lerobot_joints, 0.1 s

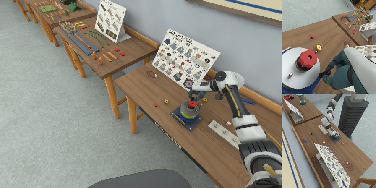R joints 19 40 84 69 -77 -48, 496 -398 953, 4 5 -100, 71 70 7, 2, tips 15 35 124, 16 59 126, 6 45 62, -10 43 56, -22 42 51. Torso joints 456. Base. Camera 68 -19 1555, 64 -11 -76, -18 -98 0
{"j1.pos": 19.2, "j2.pos": 40.1, "j3.pos": 84.1, "j4.pos": 69.2, "j5.pos": -77.0, "j6.pos": -48.4, "grip.pos": 2, "thumb_x.pos": 14.6, "thumb_y.pos": 34.9, "thumb_z.pos": 124.3, "index_x.pos": 15.7, "index_y.pos": 58.7, "index_z.pos": 125.7, "middle_x.pos": 6.5, "middle_y.pos": 44.6, "middle_z.pos": 62.5, "ring_x.pos": -10.2, "ring_y.pos": 43.2, "ring_z.pos": 55.6, "little_x.pos": -22.1, "little_y.pos": 42.2, "little_z.pos": 50.6, "t1.pos": 455.9, "forward.pos": 0.0, "left.pos": 0.0, "turn_left.pos": 0.0}

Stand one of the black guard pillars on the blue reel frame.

{"j1.pos": 19.0, "j2.pos": 38.8, "j3.pos": 82.0, "j4.pos": 68.3, "j5.pos": -76.0, "j6.pos": -50.5, "grip.pos": 0, "thumb_x.pos": 15.3, "thumb_y.pos": 45.2, "thumb_z.pos": 121.2, "index_x.pos": 17.6, "index_y.pos": 47.1, "index_z.pos": 121.9, "middle_x.pos": 6.4, "middle_y.pos": 44.7, "middle_z.pos": 62.5, "ring_x.pos": -10.3, "ring_y.pos": 43.5, "ring_z.pos": 55.5, "little_x.pos": -21.3, "little_y.pos": 41.3, "little_z.pos": 51.2, "t1.pos": 456.0, "forward.pos": 0.0, "left.pos": -0.1, "turn_left.pos": 0.0}
